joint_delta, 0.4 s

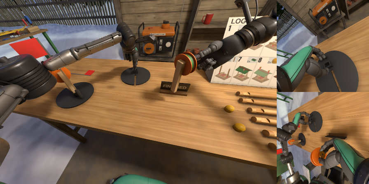R joints 117 53 -93 87 147 -75 66, 527 -90 196, -57 82 -10, 50 24 -83, 18, tips 14 31 123, 23 65 125, 5 64 124, -10 43 56, -22 42 51. L joints 105 33 -83 79 56 -75 58, 710 151 62, 0 0 -100, -98 -19 0, 37, tips 15 -21 124, 23 -73 125, 6 -73 125, -10 -40 66, -21 -39 60. Torso joints 125. Base. Head 11 30. Camera 215 18 356, 67 17 -72, 19 -98 -6

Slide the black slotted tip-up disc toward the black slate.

R500501500501500500500485t503525490i498484494m500489495r500500500l500500501 L473499493498479523511501t499500499i500500500m500500500l500500500 B500500500 E499500
